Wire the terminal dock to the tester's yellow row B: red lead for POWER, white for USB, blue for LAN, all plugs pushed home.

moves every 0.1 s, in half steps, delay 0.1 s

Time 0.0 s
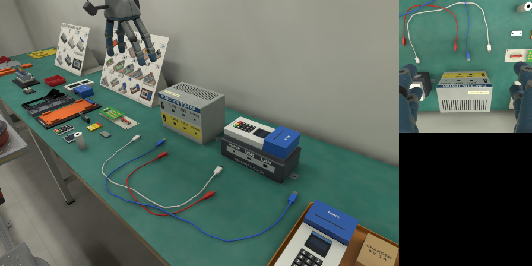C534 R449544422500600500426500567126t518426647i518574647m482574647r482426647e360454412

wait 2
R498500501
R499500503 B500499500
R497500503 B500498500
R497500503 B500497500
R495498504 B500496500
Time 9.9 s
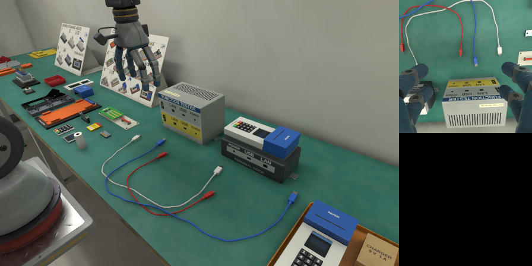C534 R453562416500600500429500571097t518443647i518556647m482556647r482444647e409448349

R501570491500504500500t500507500i500489500m500489500r500511500
R498568490500504500500t500507500i500489500m500489500r500511500
R499568492t500508500i500489500m500489500r500511500
R499568492502504499500t500508500i500489500m500489500r500511500
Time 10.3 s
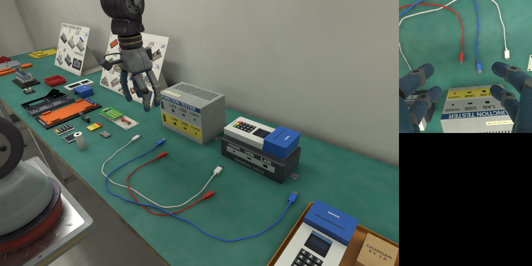C534 R453575414499600500431500572078t518450647i518544647m482544647r482456647e413450356

R502570493500504500500t500509500i500495500m500495500r500505500
R502568493499504498500t500508500i500495500m500495500r500505500
R500568494499504498500t500509500
R500568494502504499500t500505500
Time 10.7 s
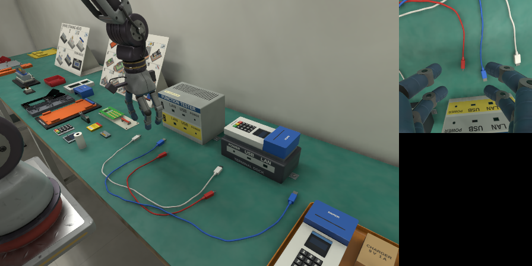C534 R453590413500600500433500574058t518460647i518535647m482535647r482465647e420453365

R500568494500504500500t500505500
R500566494500504500500t500507499i500489498m500489498r500511498
R498562494500504500500t500502500i500499500m500499500r500501500
R500552494502504499500i500502500m500502500r500498500
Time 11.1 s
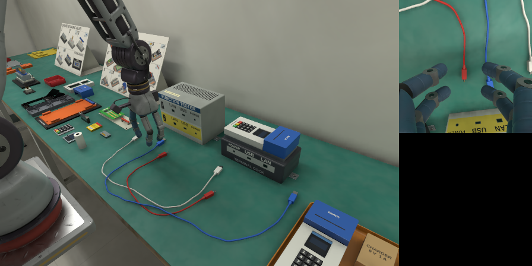C534 R453604411500600500435500576046t518468647i518530647m482530647r482470647e427458375

R500538496502504499500t500498500
R501528497
R500516500500502500500
hold
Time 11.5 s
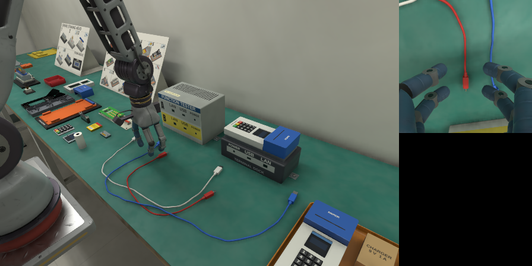C534 R453613410500600500437500578048t518468647i518532647m482532647r482468647e433463381

hold
R506516504498500501500t500502500i500498500m500498500r500502500
R512532508t500505500i500495500m500495500r500505500
R512540510499500503500t500508500i500491500m500491500r500509500
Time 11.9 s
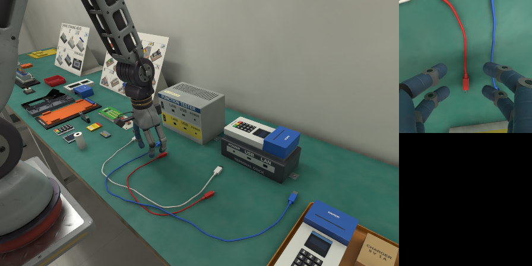C534 R454616411500600499438500578046t518469647i518531647m482531647r482469647e434464383

R509538507499500503500t500510500i500489500m500489500r500511500
R506534504t500506499i500491498m500491498r500509498
R503526501499500503500t500521492i500471488m500471488r500529488
R500522500t500502500i500499500m500499500r500501500
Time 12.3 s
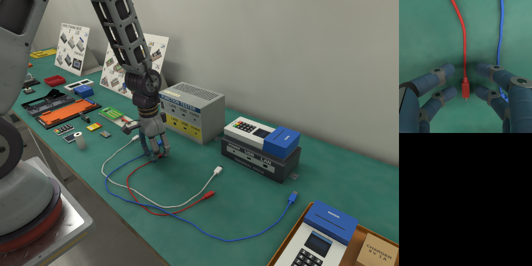C534 R455623412498600498438500578027t518478646i518521646m482521646r482479646e439471389

R500520500t500509497i500487496m500487496r500513496
Rt500492504i500512506m500511506r500489506
Rm500511505r500489505
R499504498m500512505r500488505
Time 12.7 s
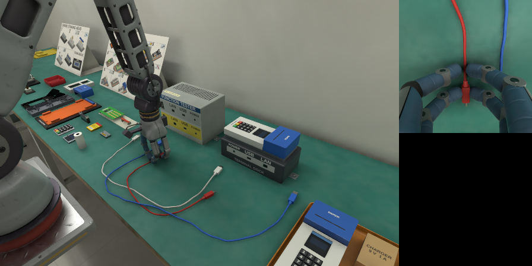C534 R456626412498600499438500578011t518485645i518512645m482513645r482487645e441473392

R500506500498500501500t500496501i500505501m500512504r500488504
Rt500497501i500505501m500512504r500488504
Rm500513503r500487503
Rt500501500i500499500m500505502r500495502
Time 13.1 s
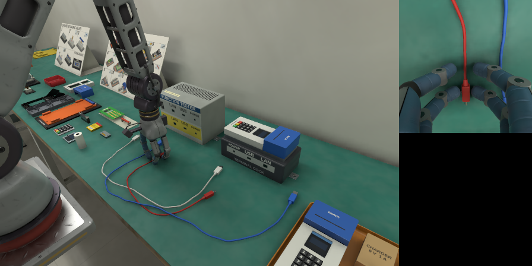C534 R456626412498600498438500578021t518481647i518518646m482516646r482484646e441473391

Rt500505500i500495500m500498501r500502501
Rt500506500m500497501r500503501
Rt500505500i500495500m500496501r500504501
Rt500505500i500495500m500495500r500505500
Rt500505500i500495500m500494500r500506500
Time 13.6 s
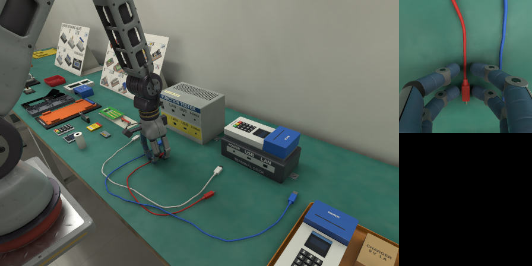C534 R456626412498600499438500578012t518486647i518514647m482517647r482483647e441473391

Rt500505500i500495500m500494500
Rt500505500i500495500m500494500r500505500
Rt500505500i500495500m500494500r500505500
Ri500495500r500506500
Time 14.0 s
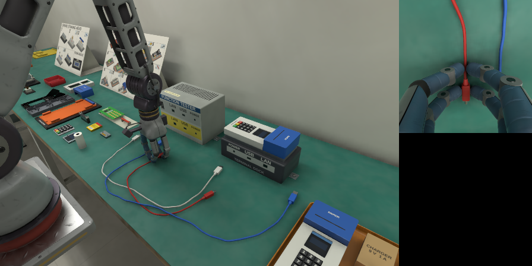C534 R456626413498600499438500578000t518492647i518509647m482514647r482487647e441473391

Rt500506500i500494500m500499500r500501500
R501504497498496501500t500506499i500493499m500499499
R506494500498494501500t500508496i500488495m500488496r500511496
R515478505500492500500t500519489i500472484m500472486r500528486
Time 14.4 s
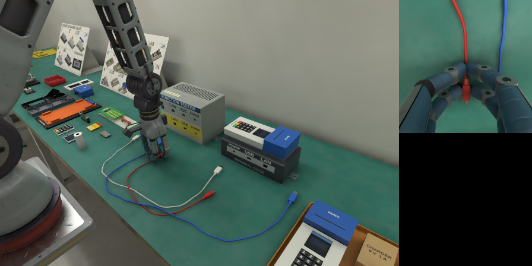C534 R456626413498600499437500578000t518495648i518507648m482514647r482487647e441472391

R525462510500492500500t500527482i500460471m500461475r500539475
R548462518502492499500t500529480i500458467m500459472r500541471
R567470526501490497500t500528481i500458468r500541472
R573484528501490497500i500458468
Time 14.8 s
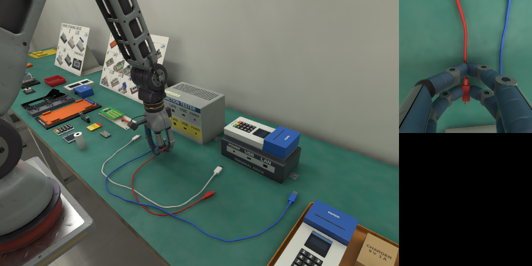C534 R462619415498600499433500574000t518498646i518506648m482511646r482490647e440469387

R566494526501492497500
R553502521502492499500
R538500516502492499500
R520500507
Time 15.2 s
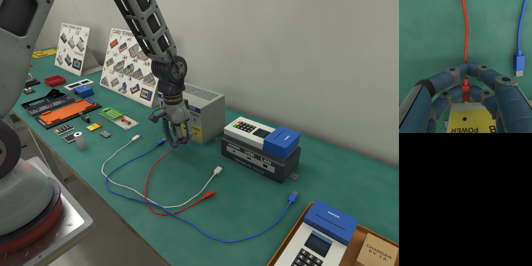C534 R474617420499600500428500570000t518498646i518506648m482511646r482490647e446472386

R505500502499498498500
hold
hold
hold
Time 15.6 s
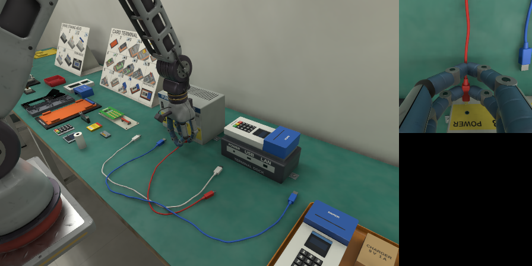C534 R478617421500600500426500567000t518498646i518506648m482511646r482490647e447473386

hold
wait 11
R509500512
R517500521
R516500520
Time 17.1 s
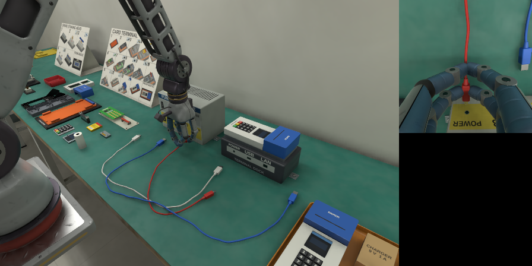C534 R478617421500600500426500567000t518498646i518506648m482511646r482490647e447473387

R511498511
R507500508
R507500508
R511498511
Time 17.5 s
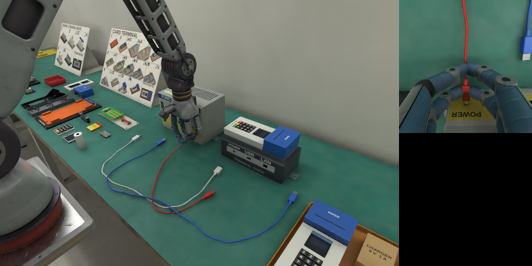C534 R481617425500600500426500567000t518498646i518506648m482511646r482490647e448474388

R515498516
R517498517
R518498519
hold
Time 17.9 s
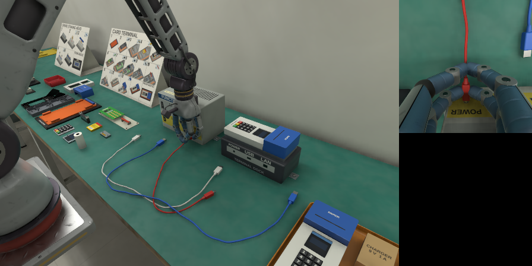C534 R482618426499600499426500567000t518498646i518506648m482511646r482490647e449475389

hold
R505498507
R500498500
R500500500
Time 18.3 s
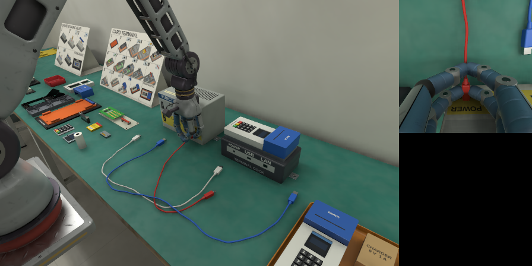C534 R483617427499600499426500567000t518498646i518506648m482511646r482490647e449475389

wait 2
Rt500527482i500459469m500460474r500540473
Rt500518488i500469479m500469482r500531482
Rt500499497i500492493m500490495r500510495
Rt500486500i500510498m500506499r500494499
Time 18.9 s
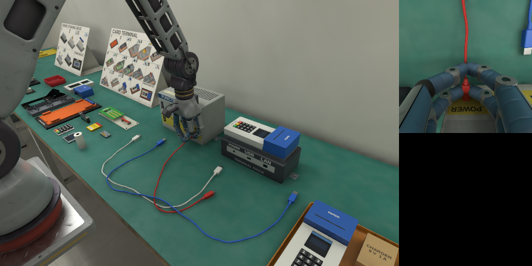C534 R483617426500600500426500567000t518497646i518507648m482511647r482490647e448475389

Rt500484501i500512500m500508500r500492500
Rt500488501m500508500r500492500
Rt500496501i500506501m500505501
Rm500501500r500498500
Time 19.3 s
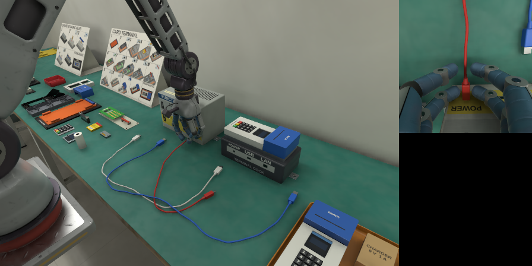C534 R483617427500600500426500567018t518482646i518516647m482518646r482483646e448475389

R499496498t500498500i500503500m500501500r500498500
R497480497t500494500i500506500m500505500r500495500
R497464493t500494500i500507500r500495500
R505462479500498500500r500496500
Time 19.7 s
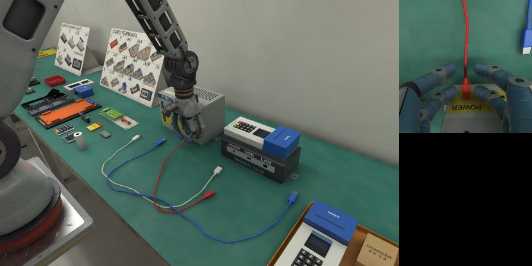C534 R483616426500600500426500567023t518480647i518519647m482520646r482480646e447474388

R516470464500494500500m500502500
R526480445500494500500
R531488430500494500500
R537496422500492500500
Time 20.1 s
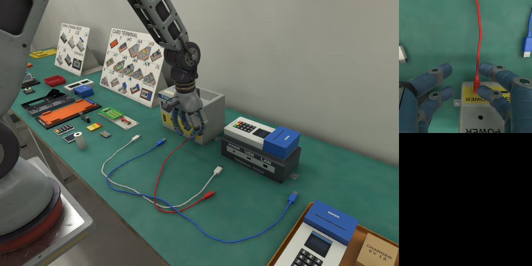C534 R485609419500600500424500565034t518475647i518525647m482525647r482475647e446469381

R539500417498492501500
R542506413498492501500
R541510416500494500500
R534520427499494498500
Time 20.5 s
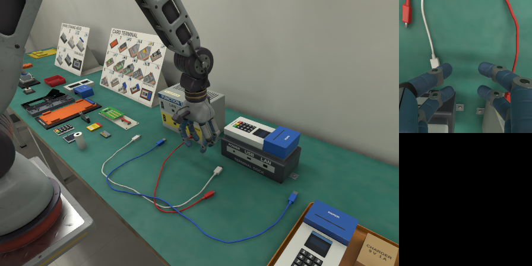C534 R494609402500600500420500561034t518475647i518525647m482525647r482475647e451467371

R527526441499492498500
R520526456498492501500
R514520469498494501500
R507512485
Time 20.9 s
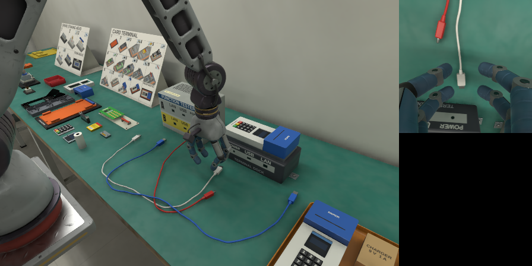C534 R500613388500600500417499556034t518475647i518525647m482525647r482475647e458469366

R502504495
hold
hold
R504514509t500502500i500498500m500498500r500502500
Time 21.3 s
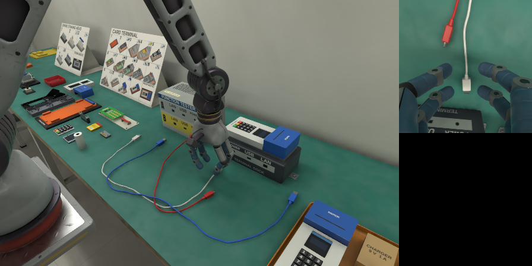C534 R501615386500600500417500555034t518475647i518525647m482525647r482475647e459470365

R508530516498500501500t500503499i500495499m500496499r500504499
R508538516t500513496i500482494m500482494r500518494
R506536511498500501500t500501500i500498500m500499500r500501500
R504530505496500501500
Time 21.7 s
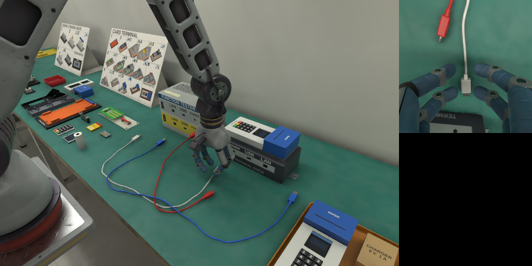C534 R502621389499600499417500555016t518483645i518515644m482515644r482485644e463474368

R503526503
R501522502r500497501
R500520500
R500512500i500501500
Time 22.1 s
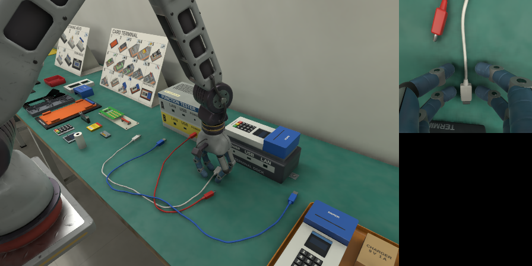C534 R503626390499600497417500555027t518478646i518521647m482522646r482478646e466479371

R500512500499500503500
hold
Rm500500501r500499501
Rt500501500i500499500m500500501
Rt500505500i500496500m500497501r500503501
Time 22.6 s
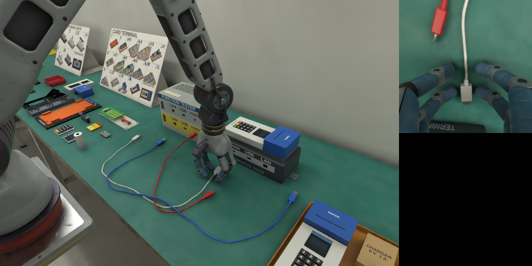C534 R503626390498600498417500555027t518478646i518521646m482522646r482479646e467479371

hold
Rt500505500i500496500
Rt500505500i500496500m500496501r500504501
R498512501498500501500t500505500i500496500
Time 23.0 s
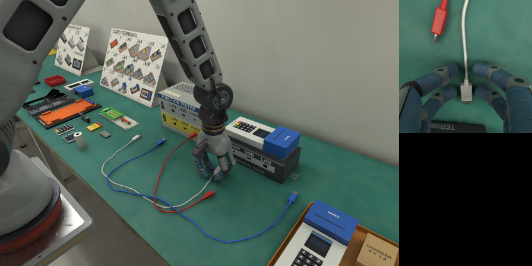C534 R503626390498600498417500555018t518484646i518517646m482522646r482479646e467479371

Rt500505500i500496500r500504500
Rt500505500i500495500m500495500r500505500
Rt500505500m500495500
Rt500505500i500495500r500505500
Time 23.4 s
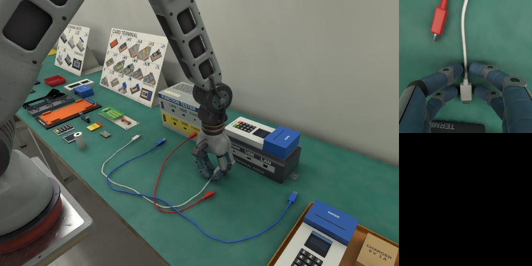C534 R503626390499600498417500555006t518490646i518512646m482520646r482480646e467479371

Rt500505500i500495500m500495500r500505500
Ri500495500
Rt500505500i500495500r500505500
Rt500505500i500494500m500495500r500505500
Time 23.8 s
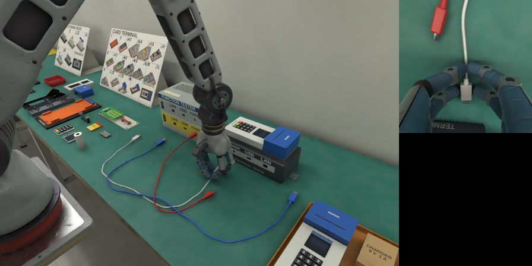C534 R503626390499600498417500555000t518495647i518509647m482519646r482483646e467479371

Rr500505500
Ri500493499m500500501r500501500
Ri500492499
Rt500514493i500481491m500484494r500516494
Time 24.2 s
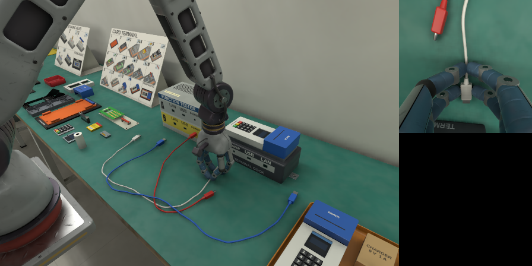C534 R503626390498600497417500555000t518496648i518508648m482516647r482485647e467479371

Rt500524485i500467479m500470484r500531483
Rt500531478i500458468m500460474r500540473
Ri500459469m500461475r500539474
R502506495500504500500t500529480i500459470m500462476r500538475
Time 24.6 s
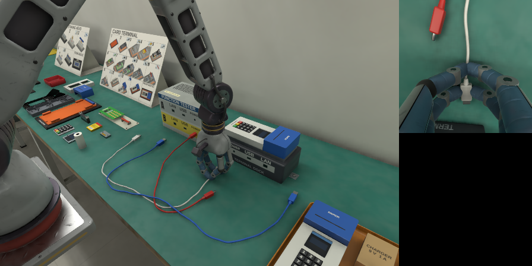C534 R502626390498600497417500555000t518498647i518507647m482514646r482488646e467479371

R506498493502506499500
R511484494501508497500
R517468494501508497500
R531460491501508497500
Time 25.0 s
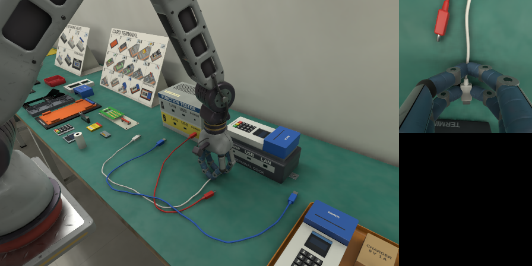C534 R504625389498600498419500559000t518498647i518507647m482514646r482488646e466478370

R544462487502508499500
R550476485502508499500
R549490483502508499500
R542498486502508499500
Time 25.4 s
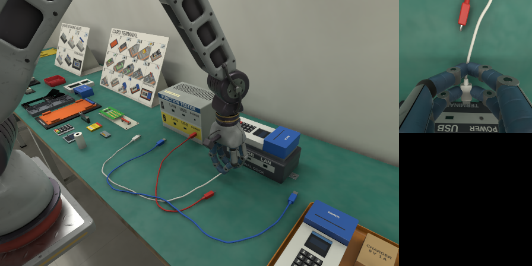C534 R513617386499600499423500564000t518498647i518507647m482514646r482488646e466476365

R531500491501506497500
R515500494499504498500
hold
hold
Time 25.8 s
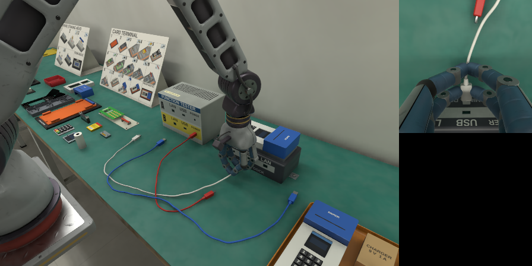C534 R519617384500600500426500567000t518498647i518508647m482514646r482488646e468477364

R511500511
R518500519
R517502517
R510500509
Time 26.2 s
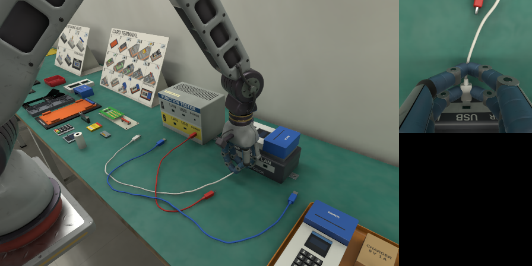C534 R521617387500600500426500567000t518498647i518508647m482514646r482488646e469478365

R507500508
R507498508
R511498511502500499500
R514498514
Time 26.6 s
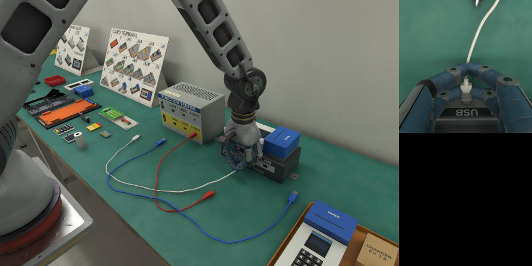C534 R522617388500600499426500567000t518498647i518508647m482514646r482488646e470479366

R515498516
R515498518
R511498513
hold
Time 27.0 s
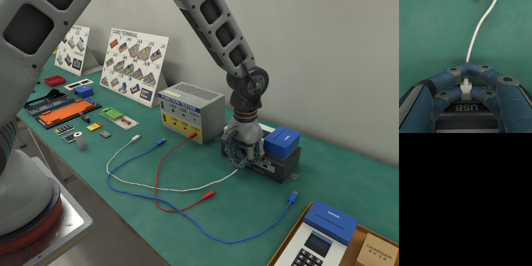C534 R524617390499600500426500567000t518498647i518508648m482514646r482487646e471480366

R506498504
R500498500
R499498498
hold
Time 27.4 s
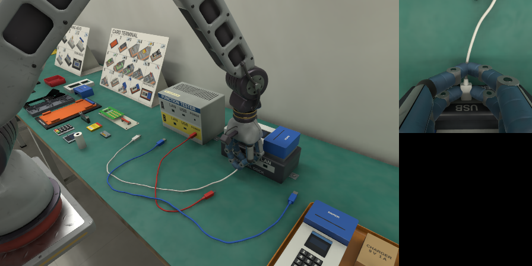C534 R523617390500600500426500567000t518498647i518508648m482514646r482487646e470480366

hold
R501500502500500500500t500525483i500462473m500465479r500535479
Rt500508493i500480488m500480491r500519491
Rt500488499i500504497m500500499r500499499
Rt500482500i500514499m500507501r500492501
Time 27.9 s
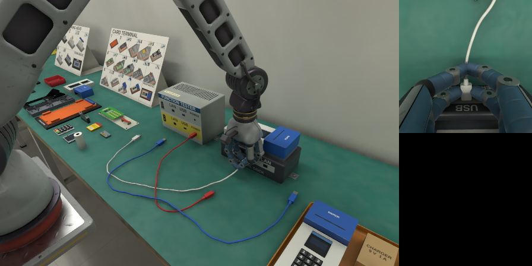C534 R523617390500600500426500567000t518497646i518507647m482514646r482487646e470480366

R500500500t500483501i500517501m500508501r500491501
Rt500491501i500512502m500507501r500492501
Ri500504500m500503500r500497500
Rm500500499
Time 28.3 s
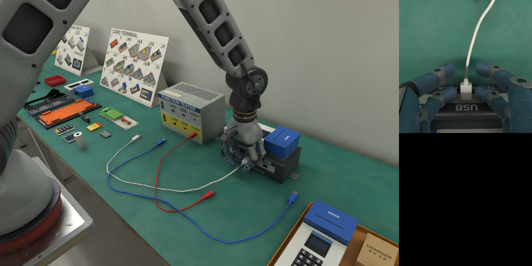C534 R524617390500600500426500567027t518479647i518521647m482522647r482478647e470480366

R499490498t500497500i500503500m500503500r500498500
R496470495t500496500r500497500
R484460487500504500500
R470464477500508500500i500502500
